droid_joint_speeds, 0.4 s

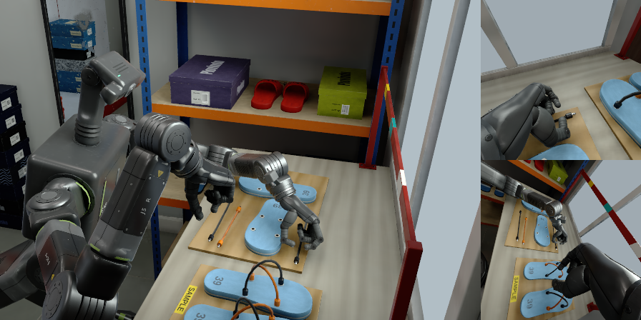R joints 108 60 -37 103 108 -106 5, 427 -281 255, 0 1 -100, 67 74 0, 11, tips 15 29 124, 15 65 125, 6 44 74, -10 40 66, -21 39 60. L joints 85 10 -58 80 54 -68 60, 633 -100 35, -10 -51 -85, -98 18 0, 11, tips 17 -28 106, 18 -65 107, 6 -44 75, -10 -40 66, -21 -39 60. Torso joints 134. Base. Camera 537 -1055 766, -5 89 -45, 100 8 3

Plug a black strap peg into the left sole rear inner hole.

[0.00, 0.00, 0.00, 0.00, 0.00, 0.00, 0.00, 0.89, 0.000, 0.000, 0.000, 0.000, 0.000, 0.000, 0.000, 0.000, 0.000, 0.000, 0.000, 0.000, 0.000, 0.000, 0.000, -0.09, -0.06, -0.06, -0.01, -0.14, 0.07, 0.09, 0.88, 0.000, 0.000, 0.000, 0.000, 0.000, 0.000, 0.000, 0.000, 0.000, 0.000, 0.000, 0.000, 0.000, 0.000, 0.000, 0.000, 0.000, 0.000, 0.000]
